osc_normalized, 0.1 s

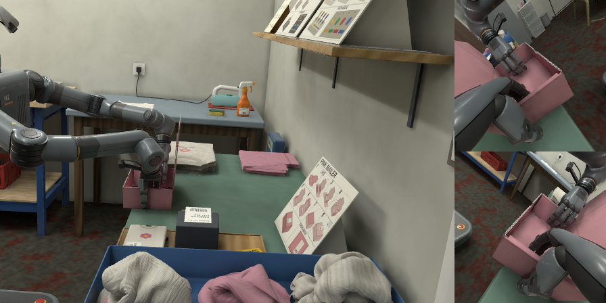R 602 -106 20, -2 -5 -100, -6 100 -4, 52, tips 16 13 123, 27 80 125, 6 82 124, -16 81 121. L 607 120 32, 1 0 -100, -7 100 0, 46, tips 17 -16 124, 26 -78 125, 6 -78 125, -15 -78 121. Base. Camera 848 -1640 626, 1 97 -26, 100 1 8

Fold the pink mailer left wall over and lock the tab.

[0.000, 0.000, 0.000, 0.000, 0.000, 0.000, -0.23, 0.000, 0.000, 0.000, 0.000, 0.000, 0.000, 0.000, 0.000, 0.000, 0.000, 0.000, 0.000, 0.000, 0.000, 0.000, 0.000, 0.000, 0.000, 0.28, -0.012, -0.037, 0.006, 0.000, 0.000, 0.000, 0.000, 0.000, 0.000, 0.000, -0.019, 0.006, 0.000, 0.000, 0.000]
